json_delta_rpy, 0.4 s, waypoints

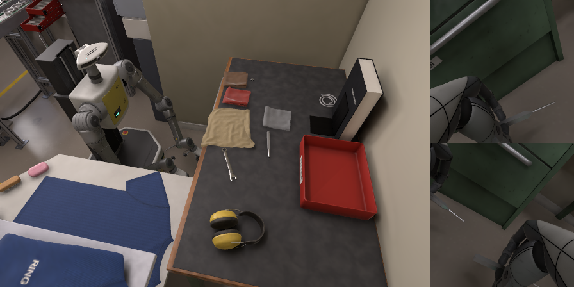R 498 -95 148, 0 3 -100, 98 -19 0, 0, tips 17 37 122, 20 60 123, 7 48 69, -11 46 62. L 589 99 139, 0 -2 -100, -100 0 0, 0, tips 18 -40 122, 20 -61 124, 7 -48 69, -11 -47 60. Base. Camera 924 -1001 1820, -12 61 -78, 98 18 -1

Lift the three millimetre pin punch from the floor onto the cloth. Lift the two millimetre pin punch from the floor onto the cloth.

{"right": {"position": {"x": 0.1, "y": 0.0, "z": 0.4}, "thumb": {"thumb_x": -0.1, "thumb_y": 4.1, "thumb_z": -1.1}, "index": {"index_x": 0.7, "index_y": -4.2, "index_z": -2.1}, "middle": {"middle_x": -0.1, "middle_y": 0.0, "middle_z": 0.8}, "ring": {"ring_x": 0.0, "ring_y": 0.1, "ring_z": 0.0}}, "left": {"position": {"x": 0.3, "y": -0.1, "z": 1.4}, "thumb": {"thumb_x": -1.0, "thumb_y": -6.0, "thumb_z": -2.2}, "index": {"index_x": 0.6, "index_y": 4.4, "index_z": -2.1}, "middle": {"middle_x": 0.0, "middle_y": 0.9, "middle_z": 0.4}, "ring": {"ring_x": 0.0, "ring_y": 0.0, "ring_z": 0.4}}, "base": {"forward": -0.3, "left": 0.4, "turn_left": 0.0}}
